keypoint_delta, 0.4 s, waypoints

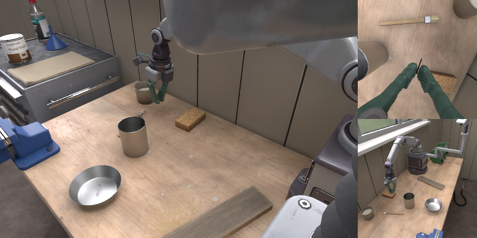R -85 433 733, -13 99 8, 67 3 74, 4. Camera 558, -2 58 81, 100 3 0

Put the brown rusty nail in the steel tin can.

R432475402503500479509502486
